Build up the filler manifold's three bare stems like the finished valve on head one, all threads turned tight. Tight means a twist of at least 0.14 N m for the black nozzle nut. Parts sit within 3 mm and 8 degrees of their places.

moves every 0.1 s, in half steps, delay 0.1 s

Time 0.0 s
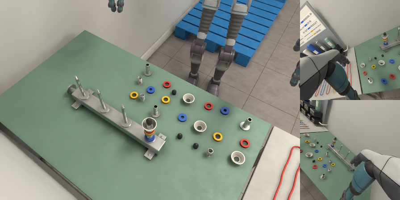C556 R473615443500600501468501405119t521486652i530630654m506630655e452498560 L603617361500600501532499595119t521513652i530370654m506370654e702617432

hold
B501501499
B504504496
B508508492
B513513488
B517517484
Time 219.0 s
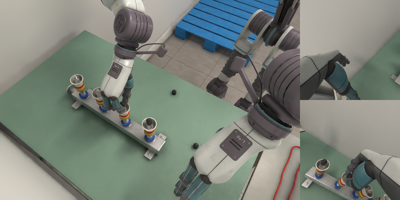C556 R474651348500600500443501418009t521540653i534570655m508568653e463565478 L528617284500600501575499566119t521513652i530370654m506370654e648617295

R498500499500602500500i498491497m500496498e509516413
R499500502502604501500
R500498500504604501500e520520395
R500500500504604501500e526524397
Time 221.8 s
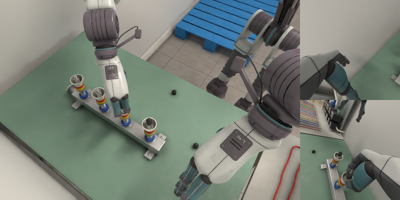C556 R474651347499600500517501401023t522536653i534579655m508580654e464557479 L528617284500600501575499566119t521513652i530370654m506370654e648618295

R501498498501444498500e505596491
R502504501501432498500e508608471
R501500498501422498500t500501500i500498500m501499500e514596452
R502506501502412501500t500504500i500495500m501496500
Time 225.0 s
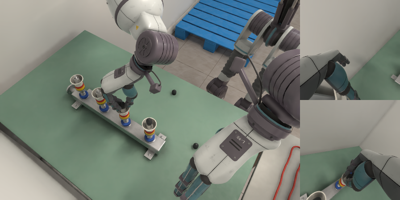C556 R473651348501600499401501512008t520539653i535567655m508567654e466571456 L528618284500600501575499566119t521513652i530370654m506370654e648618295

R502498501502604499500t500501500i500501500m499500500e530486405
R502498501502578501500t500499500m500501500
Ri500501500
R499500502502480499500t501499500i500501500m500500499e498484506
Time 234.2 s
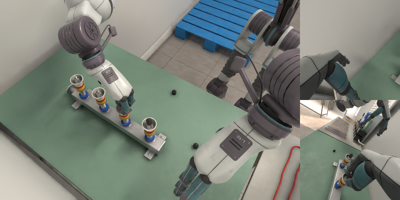C556 R474651348499600501561501421009t520540653i534569655m509570654e465582474 L528617284500600501575499566119t521513652i530370654m506370654e648618295

R500498500498568501500m499491496
R500498500498560501500
R499498502498558501500e496462520
R499498502498556501500e497460512
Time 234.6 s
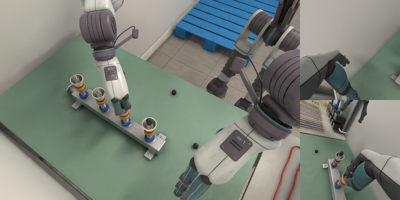C556 R474651348500600501517501401007t520541653i535569655m508568654e464575483 L528618284500600501575499566119t521513652i530370654m506370654e648617295

R499500502498558499500
R499498502500560500500
R499498502499560502500
R499498502499568502500e501514482
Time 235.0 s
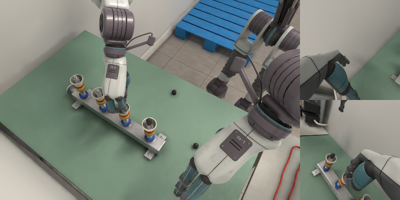C556 R474651348501600501479501402007t520541653i535569655m508569654e463571484 L528618284500600501575499566119t521513652i530370654m506370654e648618295

R498498501499578502500
R500498500501586502500e503518449
R500498500501594502500
R500500500501602502500i496488495e510518409
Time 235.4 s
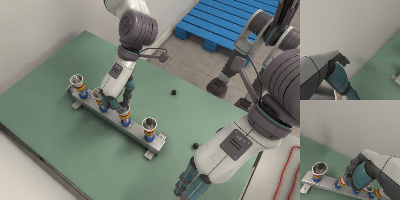C556 R474651348501600500424501434007t521541653i535569655m508568654e464575478 L528617284500600501575499566119t521513652i530370654m506370654e648618295

R500498500501606502500
R500498500501606502500e520524395
R499500502504604501500e525520395
R501500502504604499500t502511497i499493497m500497498e525482393
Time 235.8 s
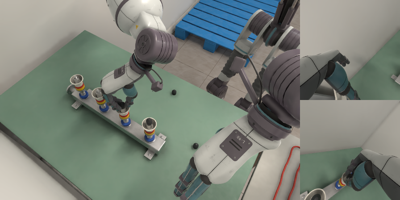C556 R473652348501600498400501506007t521540653i534569655m508567653e467580459 L528618284500600501575499566119t521513652i530370654m506370654e648617295

R502500501504604499500t500502500i500499500m500499500e525442393
R502498501504588501500t500499500i500501500m500501500e525448414
R502496501504548501500m500501500
R500498500504498501500i500501500m500501500
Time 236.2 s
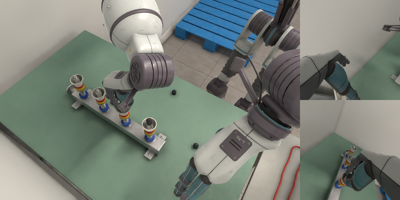C556 R473651348501600499426501567011t520538653i534570655m508569654e472574440 L528618284500600501575499566119t521513652i530370654m506370654e648617295

R499500502502444501500t500499500i500501500m500501500e485474529
R498498499500410500500t500496500i499504500m500504500
R498498501500398500500t501494500i500509499m500511500e473458578
R500498500500394500500i500508499
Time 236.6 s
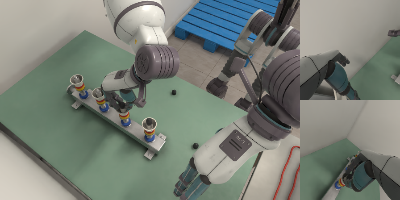C556 R473652348501600501404500529016t520536653i534573655m508572654e470569444 L528618284500600501575499566119t521513652i530370654m506370654e648618295

R500498500498394499500t501499500i500505500m501506501e478470598
R500500500498396499500t500502500
R500498500498396499500t500504500e485482600
R499500502498398499500
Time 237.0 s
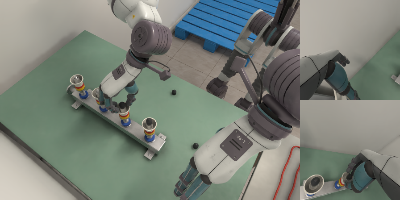C556 R473651348500600502411501454026t521534653i534580655m509580655e465562463 L528617284500600501575499566119t521513652i530370654m506370654e648617296

R498498499496408499500e493482573
R500500500499416498500
R500498500499428498500
R498496499497440497500
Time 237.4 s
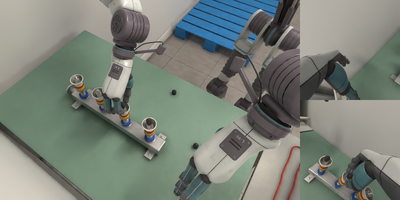C556 R474652348499600502453501412023t521537653i534580655m509580655e463558477 L528618284500600501575499566119t521513652i530370654m506370654e648618295

R498500499499448498500e502478507
R498500499499450498500
R499496498499452498500
R501500498501452498500
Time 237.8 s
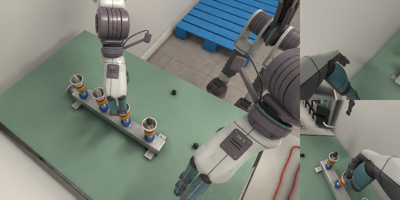C556 R473651348499600501497501400023t521537653i534580655m509580655e464554479 L528617284500600501575499566119t521513652i530370654m506370654e648617295

R501500498501452498500e497552503
R501500498499452498500e498578508
R500502500501448498500e500594500
R500500500500438500500e504604485
